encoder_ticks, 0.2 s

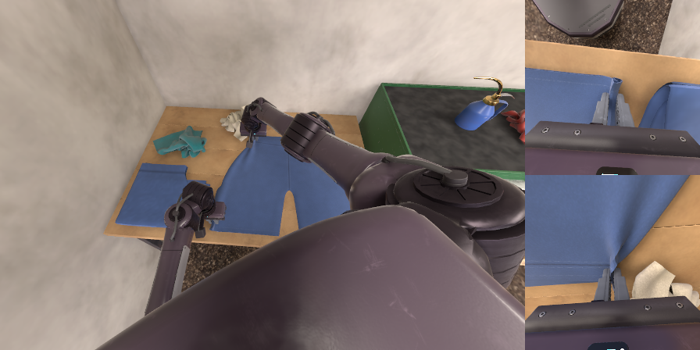R joints 58 14 -41 11 -31 -40 78, 696 -354 798, 29 -21 -94, 57 82 -1, 5. L joints 8 -5 -30 81 -23 -90 19, 427 -22 799, 1 -1 -100, 57 82 0, 11. Torso joints 812. Base. Head -32 57. Camera 115 -38 1510, 46 -28 -84, -52 -85 0
2711,2208,1586,2175,1690,1595,2938,5,2144,1989,1702,2975,1785,1023,2267,11,812,0,0,2048,1689,2700

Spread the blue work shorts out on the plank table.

2683,2257,1561,2281,1629,1571,3018,3,2122,1997,1698,3036,1781,1012,2274,4,811,0,0,2048,1689,2700
